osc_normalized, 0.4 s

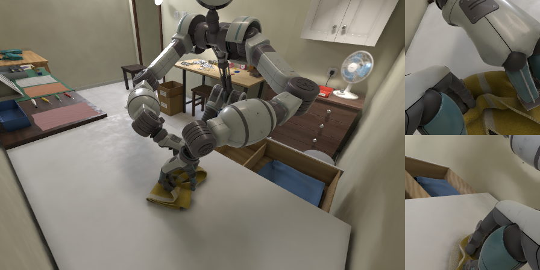R 652 339 189, -10 21 -97, -39 89 24, 11, tips 22 42 153, 30 72 154, 6 74 154. L 750 404 194, -10 21 -97, -43 87 23, 61, tips 21 -17 153, 30 -98 155, 5 -99 154. Base. Camera 1072 745 736, -65 -52 -55, -65 75 5

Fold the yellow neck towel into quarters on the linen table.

[-0.113, 0.027, -0.006, 0.000, 0.000, 0.000, 0.83, 0.000, 0.000, 0.000, 0.000, 0.000, 0.000, 0.000, 0.000, 0.000, 0.000, 0.000, 0.000, 0.000, 0.000, 0.000, -0.07, 0.000, 0.000, 0.000, 0.000, -0.006, 0.000, 0.000, 0.000, 0.000, 0.000, 0.000, 0.000]
